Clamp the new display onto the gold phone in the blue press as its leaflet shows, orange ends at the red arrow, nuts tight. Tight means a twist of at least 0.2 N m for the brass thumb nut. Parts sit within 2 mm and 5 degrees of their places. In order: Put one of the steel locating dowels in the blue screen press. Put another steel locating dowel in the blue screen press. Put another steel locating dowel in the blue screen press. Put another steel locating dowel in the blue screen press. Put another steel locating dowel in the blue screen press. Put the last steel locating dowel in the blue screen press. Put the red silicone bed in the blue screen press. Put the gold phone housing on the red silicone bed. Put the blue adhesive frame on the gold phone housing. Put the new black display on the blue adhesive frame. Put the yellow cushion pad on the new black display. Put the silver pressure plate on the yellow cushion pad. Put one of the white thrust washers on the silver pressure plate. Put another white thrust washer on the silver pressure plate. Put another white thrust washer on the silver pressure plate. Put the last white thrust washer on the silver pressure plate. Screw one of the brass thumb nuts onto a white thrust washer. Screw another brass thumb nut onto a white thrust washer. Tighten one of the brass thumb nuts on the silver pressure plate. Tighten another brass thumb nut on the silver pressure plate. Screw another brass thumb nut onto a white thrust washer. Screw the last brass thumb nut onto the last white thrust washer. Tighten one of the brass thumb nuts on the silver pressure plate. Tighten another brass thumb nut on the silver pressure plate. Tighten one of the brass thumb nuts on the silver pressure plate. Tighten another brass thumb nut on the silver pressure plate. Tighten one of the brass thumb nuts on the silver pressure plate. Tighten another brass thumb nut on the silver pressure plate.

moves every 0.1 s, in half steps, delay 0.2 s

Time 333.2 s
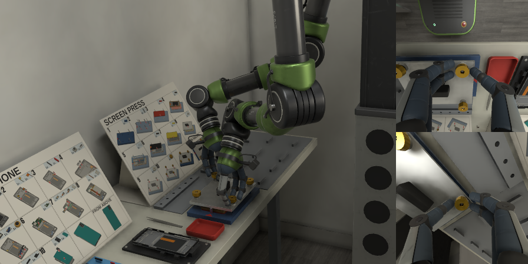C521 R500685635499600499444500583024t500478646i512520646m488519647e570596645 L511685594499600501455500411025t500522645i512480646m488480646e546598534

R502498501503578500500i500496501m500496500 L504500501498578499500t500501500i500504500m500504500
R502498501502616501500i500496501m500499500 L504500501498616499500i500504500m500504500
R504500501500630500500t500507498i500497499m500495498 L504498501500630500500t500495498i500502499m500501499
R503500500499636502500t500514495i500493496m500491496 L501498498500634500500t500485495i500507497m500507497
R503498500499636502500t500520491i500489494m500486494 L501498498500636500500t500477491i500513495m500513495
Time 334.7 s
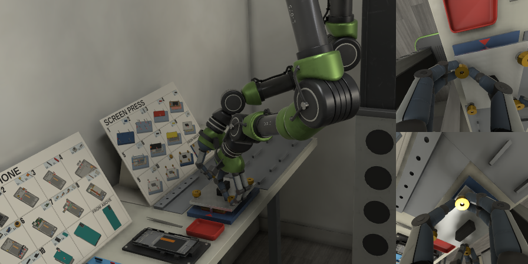C521 R500685635500600500597500524017t500481645i512515646m488515646e598599644 L510685594500600499432500573018t500520645i512486645m488485646e559591514

R502498501500428500500i500504500m500503500 L502498501502428501500i500497500
R500500500500408500500t500498500i500503500m500503500 L500500500502408501500
R500498500499388502500 L500498503500388503500
R498498499499374502500 L499498502500372503500
R498498499499366502500t500501500i500502500m500503500 L500498503500366503500
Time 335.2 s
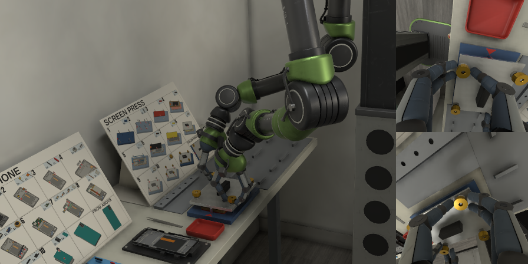C521 R501685635501600501569499572026t500476645i512519646m488519646e593599644 L511685594501600500403501526025t500524645i512482646m488481646e551592515

R498498499497364500500 L500498503499364502500t500499500i500497500m500497500
R500498500498364499500t500500501i500503500 L502500501498364499500i500496500
R500498500498364499500t500499500 L502498501498364499500t500500501i500496501m500497501
R502498501500366497500t500502500i500499501m500498500 L503498500498366499500t500499501i500501501m500501501
R503496500500400497500t500505500i500491501m500496500 L503498500498400499500t500496501i500503501m500504501
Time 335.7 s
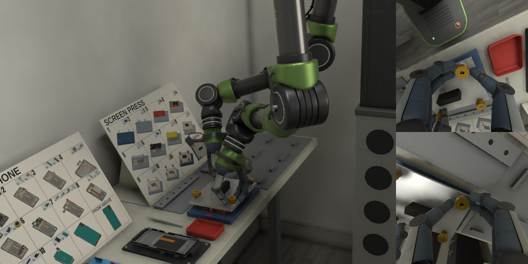C521 R500685635499600500477500597029t500476646i512522646m488522646e577597646 L511685594499600501426500433028t500523645i512479646m488478646e546597529

R503496500501448498500m500496500 L503500500498448499500t500494500i500505500m500505500
R503498500501516498500t500499500i500495500m500496500 L503500500498516499500t500494500i500505500m500506500
R503500500501574498500t500499500i500497500m500496501 L504500501498574499500t500499499i500505500m500505500
R502500501501612498500i500499500m500496501 L504498501498612499500t500494498i500503499m500503499
R504498501500630500500t500507498i500494498m500496499 L504498501500630500500t500487495i500507497m500507497
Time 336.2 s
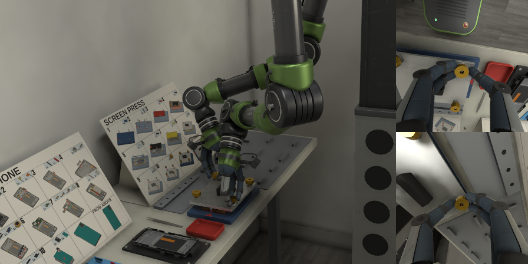C521 R500685635500600500446500584021t500478646i512515647m488518646e570595645 L510685594499600500452500412019t500520646i512483647m488483647e546598534

R504498501500636500500t500516494i500488495m500490495 L503498500500634500500t500480492i500510495m500511495
R503498500499638502500t500523490i500483493m500485493 L502498501500636500500t500481492
R504498501499638502500t500521491i500485493 L503498500500636500500t500480492i500510496m500512495
R506496499500636503500i500485494 L504496501502636501500t500480492i500512496
R506496499500620503500m500485494 L506496499502622501500t500479491m500513494
